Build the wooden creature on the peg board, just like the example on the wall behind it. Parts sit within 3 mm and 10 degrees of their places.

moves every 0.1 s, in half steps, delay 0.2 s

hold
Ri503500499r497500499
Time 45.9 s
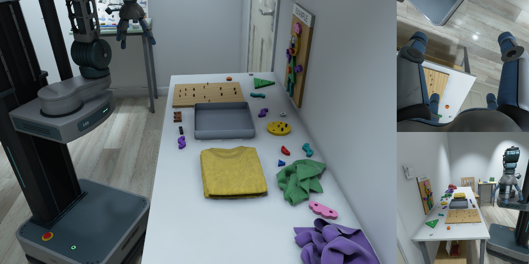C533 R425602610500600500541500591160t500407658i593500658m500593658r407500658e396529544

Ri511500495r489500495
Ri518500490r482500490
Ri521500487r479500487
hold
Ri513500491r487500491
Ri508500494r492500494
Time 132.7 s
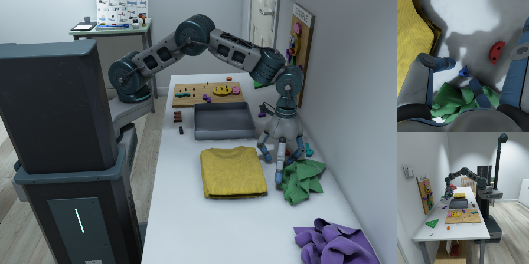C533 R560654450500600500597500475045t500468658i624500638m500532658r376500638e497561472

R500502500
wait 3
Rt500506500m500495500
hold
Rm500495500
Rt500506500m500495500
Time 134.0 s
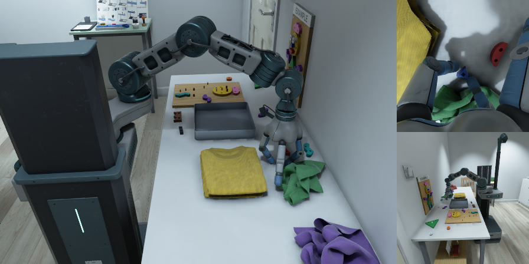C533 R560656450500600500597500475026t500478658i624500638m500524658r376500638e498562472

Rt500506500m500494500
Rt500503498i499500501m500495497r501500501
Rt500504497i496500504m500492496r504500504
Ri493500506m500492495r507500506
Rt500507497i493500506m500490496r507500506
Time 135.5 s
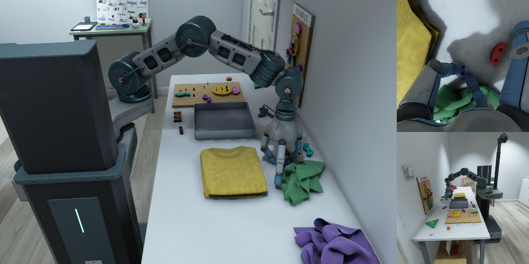C533 R560656450500600500597500475017t500484658i613500647m500520658r387500647e498562472

R498460504
R494438521500498500500
R486430545500496500500
R477438578500496500500
R469456605500494500500
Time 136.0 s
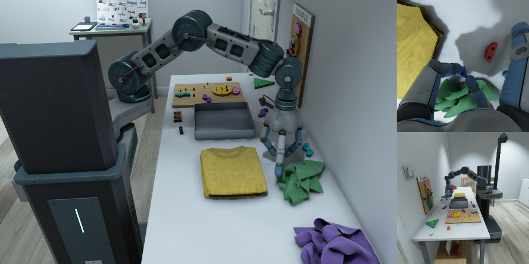C533 R559646453500600500597500476017t500484658i611500648m500520658r389500648e495558474

R465476622500494502500
R463490626500494502500
R463496626500492500500
R463498626500492500500e459492562
R463500628500492502500e463502562
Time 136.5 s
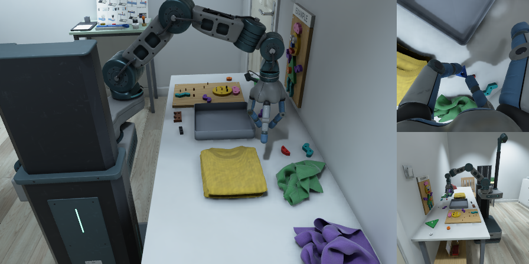C533 R551638482500600500598500481017t500484658i611500648m500520658r389500648e484550489

R463500628500492502500
R463500626500490500500
R463500626502490500500
R463500628502492500500i499500501m500491496
R463500628500492500500i500500501m500492497r500500501
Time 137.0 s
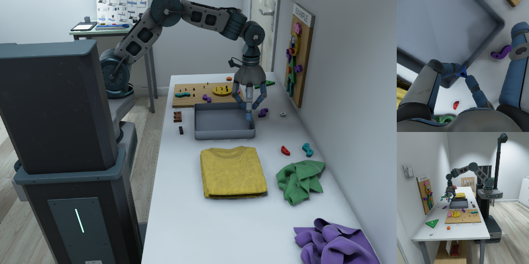C533 R541638515500600499599500489017t500484658i611500648m500520658r389500648e474549505

R463500626500492500500t500506498i499500501m500491497r501500501
R463500626502492500500i498500501m500490496r502500502
R463500628502492500500t500506497i497500502r504500502
R463500626500492500500i496500502r504500503
R465504622500494500500i496500502r504500502
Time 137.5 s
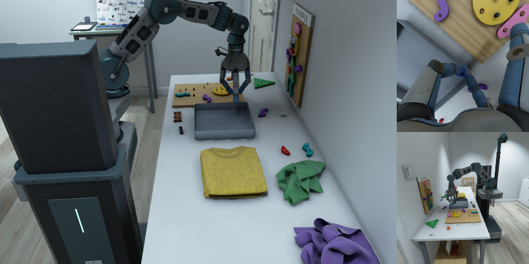C533 R532638549500600500600500496017t500484658i609500649m500520659r390500649e469551519

R468508611502496500500i497500502
R474520589502496500500
R482528564
R491530533502498500500
R497524512t500505498
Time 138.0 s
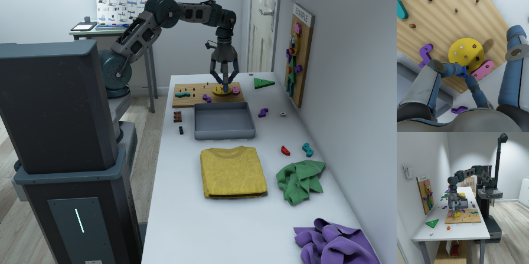C533 R523641578500600499600500501017t500484658i606500652m500520659r395500652e468559535

R500514502t500504498i502500499m500492496r498500499
Ri504500498r496500498
Ri504500497r495500497
Ri503500498
hold
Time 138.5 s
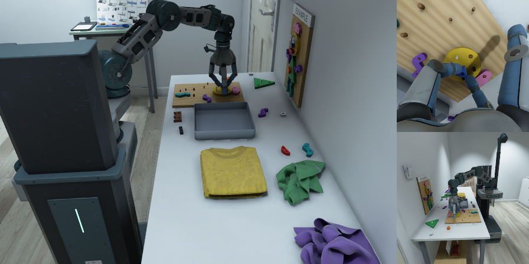C533 R523645580500600500600500501017t500484658i608500651m500520658r392500650e468561536

R498500500500496500500
R498502500500490500500i501500499r499500499
R498506500500490500500
R498510500
R498512500
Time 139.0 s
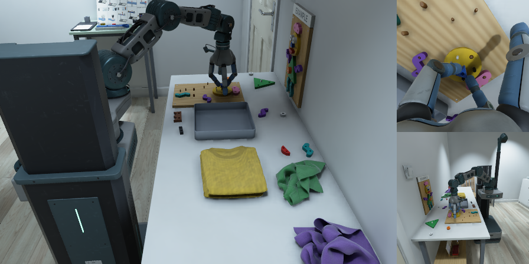C533 R522645580500600500600500506017t500484658i610500649m500520658r390500648e468561536

R500512500
R500512498
R500512498
R500508500
hold
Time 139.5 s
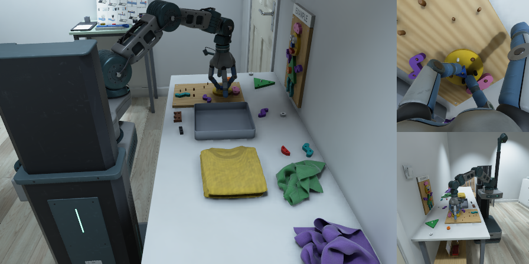C533 R522649579500600500600500507017t500484658i611500648m500520658r389500648e468562536

hold
Ri501500500m500494498
Rt500502499m500497499
Rt500499500i499500500m500501500
R500502500t500497500i499500500m500503500
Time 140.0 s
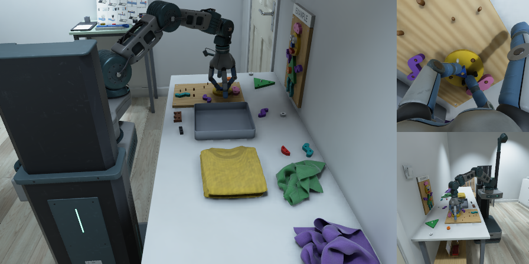C533 R522649580500600500600500507017t500484658i611500648m500520658r389500648e468562536

Rt500495500m500505500
Rt500491499i506500496m500507499r495500496
Ri509500494r492500494
Rt500492500i509500493m500505499r490500493
R498498498t500493501i508500493m500501500r492500494
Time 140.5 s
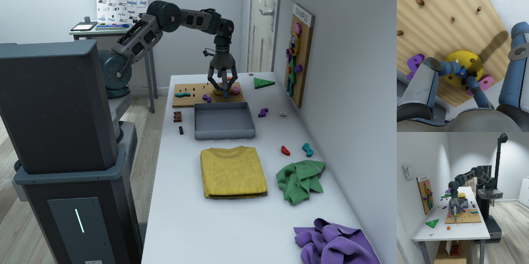C533 R522649580500600500600500507027t500479657i613500647m500525658r387500646e468562536

R496488498t500496501i506500495m500498499r494500495e494502501
R496476498t500501500i501500499m500493498r499500500
R498472498t500504500i495500504m500492498r506500505
R500476500i493500506m500494498
Rt500499501i503500497m500502501r497500497
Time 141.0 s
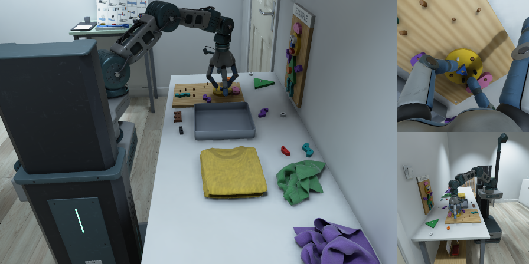C533 R522646579500600500600500507030t500475656i622500640m500524656r378500640e468562536

R500496502m500504502r494500495
Rt500497501
hold
hold
R505488488t500490500m500510500
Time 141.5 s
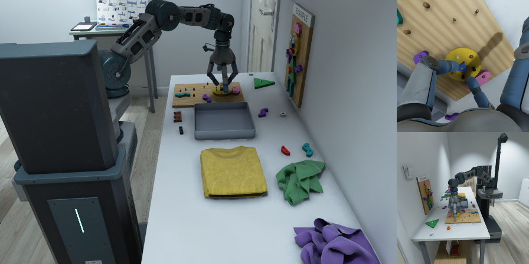C533 R522644580500600500600500507030t500476657i623500638m500524657r376500638e467561536

R513478471500504500500t500478500m500522500
R531478443500508500500t500479500m500521500
R545486418500510500500
R557494396500514500500
R560498386500516500500
R560500384500520500500
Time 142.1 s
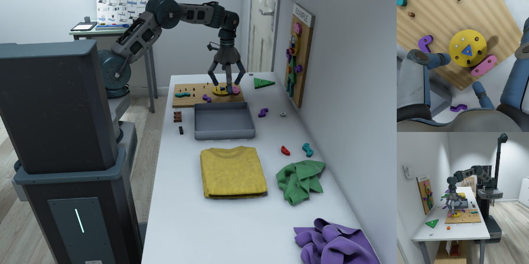C533 R528640569500600500600500502071t500454657i624500638m500544658r376500638e469557530

R560500382498522500500
R560498384498522500500
R562500384500522500500
R562500384500522500500
R562500384500522500500e547518448
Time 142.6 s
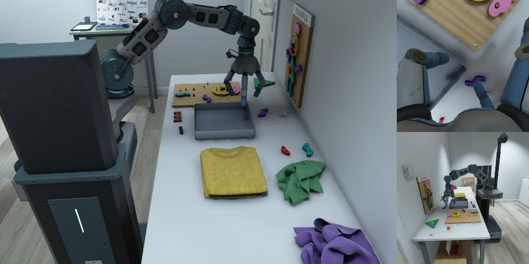C533 R544640539500600500599500485075t500453657i624500638m500547657r376500638e478554516

R560500384500522500500
R560500384500522500500
R562500384500522500500
R562502384498520500500
R558504388498518500500
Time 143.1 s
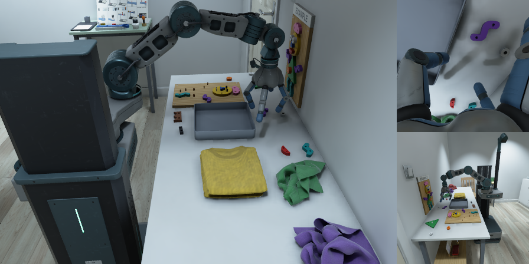C533 R560640508500600501594500465075t500453657i624500638m500547657r376500638e490558501

R553508397500514500500
R543520418500510498500
R533530441500508498500
R517532470
R507526487
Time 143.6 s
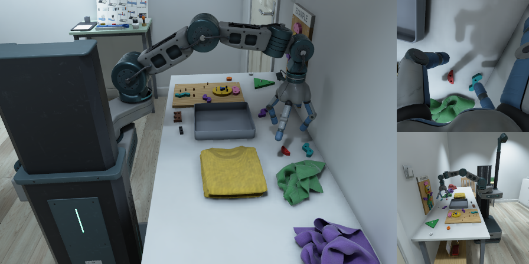C533 R574642480499600500587501452075t500453657i624500638m500547657r376500638e503564486

R500514498
hold
R500500500500502500500
hold
hold
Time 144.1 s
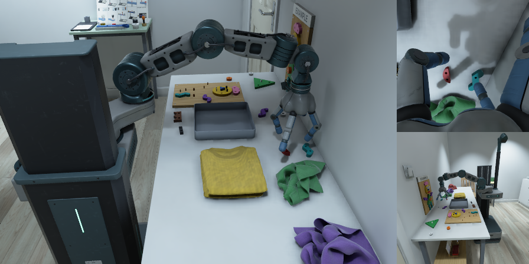C533 R576647476500600500587500450075t500453657i624500638m500547657r376500638e506567483

R500506500
R500514498500498500500
R498522500
R498522500
R500520500
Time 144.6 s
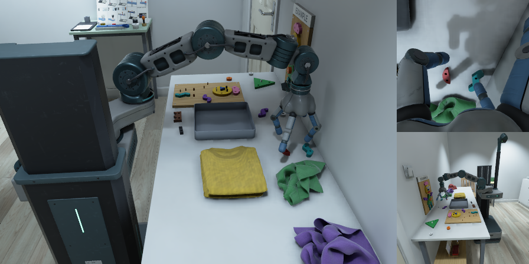C533 R576649476500600500586500450075t500453657i624500638m500547657r376500638e506568483

R500516500
R500508500
hold
hold
hold
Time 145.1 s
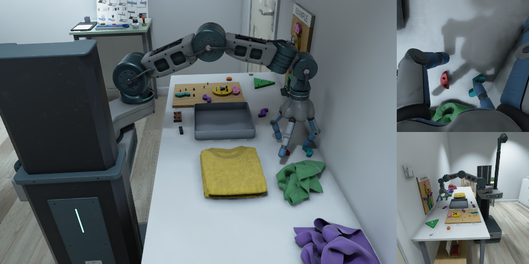C533 R576653476500600500587500450075t500453657i624500638m500547657r376500638e507570483

R500502500
R500506500
R496506502m500501500
R489506513m500502501
R482504524
R473504535
R468504541
